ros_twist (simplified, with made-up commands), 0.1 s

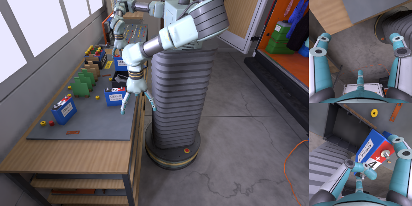R 402 -158 198, -1 0 -100, -16 -99 0, 106, tips 0 27 100, 70 34 145, -71 34 145. L 334 418 235, 0 0 -100, 0 -100 0, 142, tips 0 82 147, 71 -41 147, -71 -41 147. Base. Camera 360 1009 729, -13 -76 -64, -99 16 1

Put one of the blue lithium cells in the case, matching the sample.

right_twist: {linear: {x: -0.003, y: -0.003, z: -0.024}, angular: {x: 0.00, y: 0.00, z: 0.00}}
right_gripper: {position: 0.092}
right_thumb: {thumb_x: 0.000, thumb_y: 0.000, thumb_z: 0.000}
right_index: {index_x: 0.000, index_y: 0.000, index_z: 0.000}
right_middle: {middle_x: 0.000, middle_y: 0.000, middle_z: 0.000}
left_twist: {linear: {x: 0.000, y: 0.000, z: 0.000}, angular: {x: 0.00, y: 0.00, z: 0.00}}
left_gripper: {position: 0.142}
left_thumb: {thumb_x: 0.000, thumb_y: 0.000, thumb_z: 0.000}
left_index: {index_x: 0.000, index_y: 0.000, index_z: 0.000}
left_middle: {middle_x: 0.000, middle_y: 0.000, middle_z: 0.000}
cmd_vel: {linear: {x: 0.000, y: 0.000}, angular: {z: 0.00}}
